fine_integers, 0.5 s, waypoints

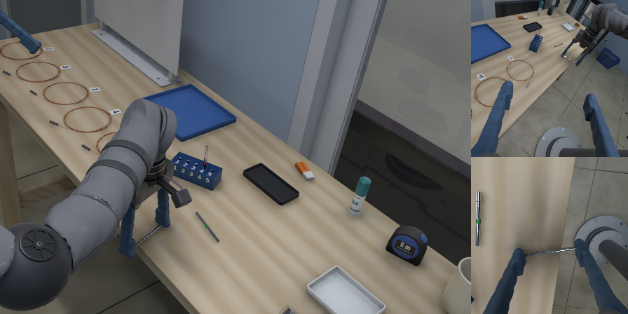R 583 -69 14, 2 1 -100, -83 -56 -2, 88. L 399 311 220, 54 -62 -57, -63 -75 21, 124. Camera 367 -788 770, 38 71 -59, 92 -38 13
58302,-6928,1414,-27528,14713,-141,8826,39939,31061,22039,23116,-7029,10783,12400

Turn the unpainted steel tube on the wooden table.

57839,-7344,1120,-25876,17832,42,8674,39958,31065,22025,23122,-7026,10780,12400
